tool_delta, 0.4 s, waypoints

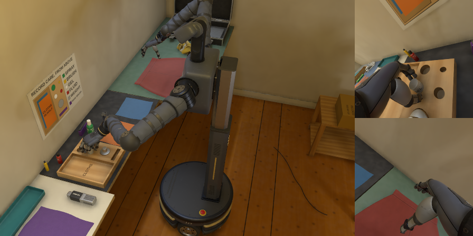R -166 1109 1956, 0 100 0, -97 0 24, 96, tips 15 -12 123, 21 106 124, 4 106 125, -13 107 122, -28 104 102. L -466 1286 1238, -17 98 -6, 91 18 38, 43, tips 15 -18 124, 23 -76 125, 6 -75 125, -10 -41 62, -21 -40 56. Base. Camera 1343, 1 65 76, 100 -1 0

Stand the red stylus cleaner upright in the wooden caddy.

L500499493500500500501t500500500i500500500m501500501r500500503l500500504 B500500500
